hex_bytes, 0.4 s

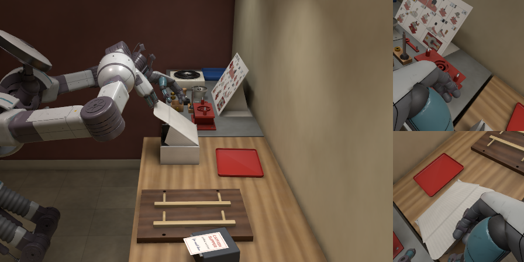R -185 618 1797, 20 71 67, 50 52 -69, 28, tips 21 34 153, 30 82 154, 6 83 155. L -82 677 1949, 49 67 -56, -57 -23 -79, 81, tips 21 -8 153, 30 -109 154, 6 -111 154. Base. Camera 866, 1 40 92, 100 -3 0

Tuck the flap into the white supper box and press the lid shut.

7E780380F800800800C308008008008008008007FF7E27EDA337A6AD258C5917F230C80C8368008017D28018007DF800800800800
